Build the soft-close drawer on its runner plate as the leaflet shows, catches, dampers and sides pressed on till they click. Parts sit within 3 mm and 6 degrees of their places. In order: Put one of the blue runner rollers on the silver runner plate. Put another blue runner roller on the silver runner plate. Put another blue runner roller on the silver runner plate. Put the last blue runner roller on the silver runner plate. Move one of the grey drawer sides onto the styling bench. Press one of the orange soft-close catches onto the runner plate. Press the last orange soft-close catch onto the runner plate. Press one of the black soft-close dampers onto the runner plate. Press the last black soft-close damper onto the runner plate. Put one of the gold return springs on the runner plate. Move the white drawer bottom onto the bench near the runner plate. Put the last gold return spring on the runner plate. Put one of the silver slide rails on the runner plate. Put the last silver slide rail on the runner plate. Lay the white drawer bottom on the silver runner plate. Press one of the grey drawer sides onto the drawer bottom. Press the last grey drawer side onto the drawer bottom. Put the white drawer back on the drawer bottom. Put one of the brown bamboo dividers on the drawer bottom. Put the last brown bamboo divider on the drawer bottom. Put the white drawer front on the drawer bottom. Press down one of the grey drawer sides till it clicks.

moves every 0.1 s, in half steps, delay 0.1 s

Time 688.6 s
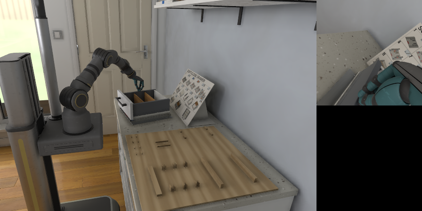C522 R465623633501600501590499543000t512536604i519543606m503542605e426553546

Rt502513495i498491496m501496498
Rt502512496
Rt502514495i499491496
R504502500500500500500i499490496
Rt502512496i499491497
Rt502510496i499492497
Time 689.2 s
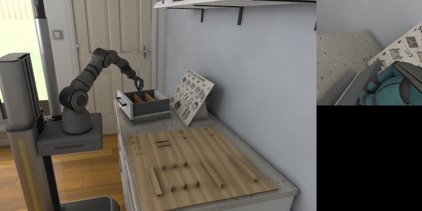C522 R464623633501600501590499543000t512538604i518542605m504542605e426553546

Rt502509497i499494498m500498499
Rt502505499i500497499
Rt502505498i500497499
R502502498
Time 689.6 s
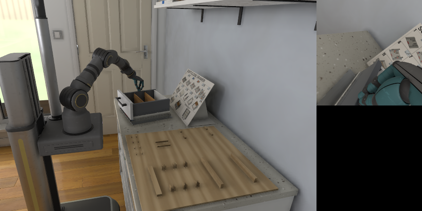C522 R465623633501600501590499543000t511536605i518542605m504542605e426552546

Ri499497499m500499500
Rt502507497i499496498m500498499
Rt502509497i499495498m500497499
Rt501505498i500497499m500498499
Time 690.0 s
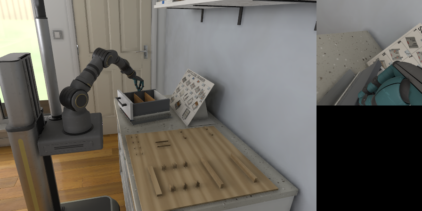C522 R465623633501600501590499543000t512536604i518542606m504542605e426552546

hold
Rt501504499i500498499m500499500
Rt501506498i500496498m500499499
Rt501511496i499493497m500497498
R502492498498500502500t501508497i499496498m500499499
